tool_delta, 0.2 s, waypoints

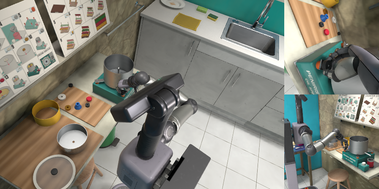R 33 900 824, 9 96 27, -98 4 21, 17, tips 9 25 104, 20 55 104, 5 54 105, -8 37 47. Base. Camera 1020, 12 74 67, 99 -16 0

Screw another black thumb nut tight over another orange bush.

R500501498506500521484t512529487i498491497m500487494r500500500 B500500500
